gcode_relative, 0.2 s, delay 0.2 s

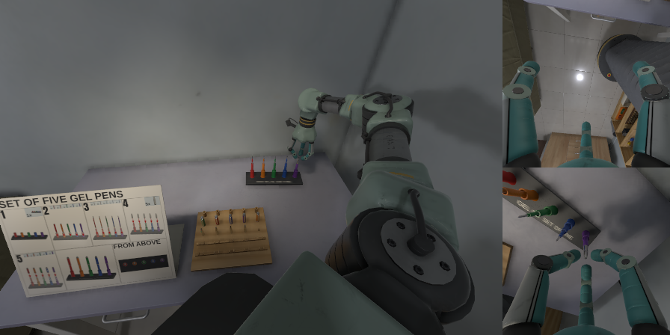R 405 -674 140, 0 0 -100, -60 -80 0, 19, tips 0 -19 147, 15 8 147, -15 9 147. L 359 268 370, 0 1 -100, 0 -100 -1, 142, tips 0 82 147, 71 -41 147, -71 -41 147. Base. Head -45 42. Camera 84 -61 669, 52 -52 -67, -71 -71 0

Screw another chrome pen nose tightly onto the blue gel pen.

T1 G91 G1 X-3.3 Y24.3 Z0.7 A-0.1 B0.0 C20.9 S19.5
T1 M100 (index) 0.3 1.1 0.1
T1 M100 (middle) -1.1 -0.2 0.3
